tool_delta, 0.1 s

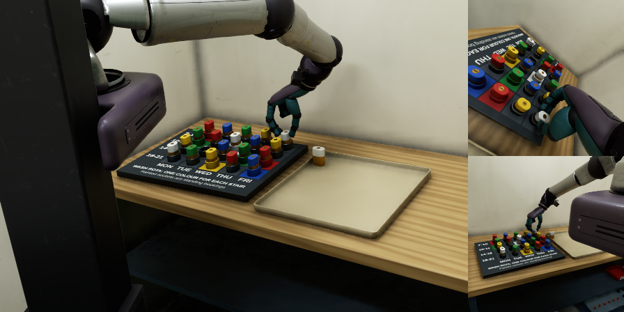R 78 563 1474, 0 100 0, -85 0 53, 22, tips 14 28 124, 23 66 125, 6 66 125, -10 43 56, -22 42 51. Camera 629, -3 39 92, 100 9 0

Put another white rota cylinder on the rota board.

R501496474500500509501t500499500i500499500m500501500r500500500l500500500
